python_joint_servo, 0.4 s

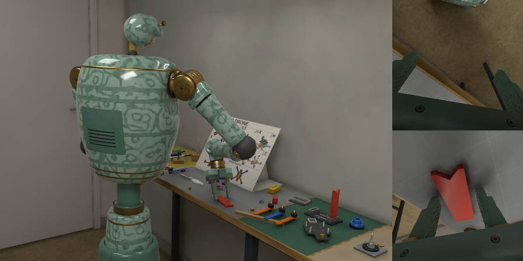R joints 11 47 -48 110 87 -132 -130, 229 -323 868, -29 -31 -91, 72 -69 0, 50. L joints 8 8 -43 110 65 -140 101, 287 66 906, 0 0 -100, 0 100 0, 110. Torso joints 474. Base. Camera -1321 -902 1483, 89 41 -20, 42 -91 3
right.servo_j([0.197, 0.817, -0.845, 1.917, 1.510, -2.310, -2.264])
right.gripper.move(0.050)
left.servo_j([0.148, 0.141, -0.753, 1.926, 1.135, -2.452, 1.757])
left.gripper.move(0.110)
torso.move(0.474)
base.move(0.000, 0.000, 0.000)

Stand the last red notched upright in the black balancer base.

right.servo_j([0.195, 0.820, -0.843, 1.918, 1.507, -2.305, -2.269])
right.gripper.move(0.010)
